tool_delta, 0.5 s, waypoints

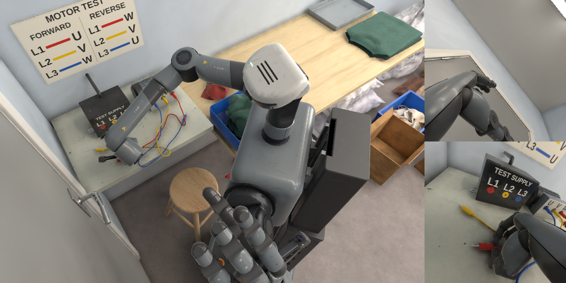R -350 988 602, -22 98 -3, -16 -1 99, 0, tips 17 35 107, 24 52 109, 6 44 68, -13 40 60. L 5 303 118, -57 -58 58, -18 78 60, 96, tips 17 13 122, 29 -106 123, 6 -107 125, -18 -107 121. Base. Camera 986, -1 83 56, 100 1 0

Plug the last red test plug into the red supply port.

R504499487505496522500t501504499i500494498m500501496r500501497 L500500500500500500500t500500500i500500500m500500500
